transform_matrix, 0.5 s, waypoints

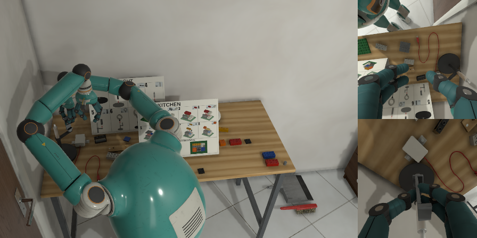R 608 -93 185, -4 21 -98, -100 2 5, 0, tips 0 -7 145, 12 8 146, -12 8 145. L 369 -55 368, -1 0 -100, 82 57 -1, 28, tips 0 23 145, 12 -22 147, -12 -22 147. Base. Camera -603 683 1416, 42 -62 -67, -81 -59 3
right matrix: -0.027 -0.999 -0.044 0.608 -0.978 0.017 0.208 -0.093 -0.207 0.049 -0.977 0.185; gripper: 0.000; thumb: 0.000 -0.007 0.145; index: 0.012 0.008 0.146; middle: -0.012 0.008 0.145
left matrix: -0.568 0.823 -0.007 0.369 0.823 0.568 -0.004 -0.055 0.000 -0.008 -1.000 0.368; gripper: 0.028; thumb: 0.000 0.023 0.145; index: 0.012 -0.022 0.147; middle: -0.012 -0.022 0.147
base: 0.000 0.000 0.000

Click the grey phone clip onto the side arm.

right matrix: -0.027 -0.998 -0.048 0.605 -0.980 0.017 0.196 -0.093 -0.195 0.053 -0.979 0.182; gripper: 0.005; thumb: 0.000 -0.011 0.145; index: 0.012 0.012 0.146; middle: -0.012 0.012 0.146
left matrix: -0.569 0.822 -0.012 0.371 0.822 0.569 -0.013 -0.055 -0.004 -0.018 -1.000 0.368; gripper: 0.029; index: 0.012 -0.023 0.147; middle: -0.012 -0.022 0.146
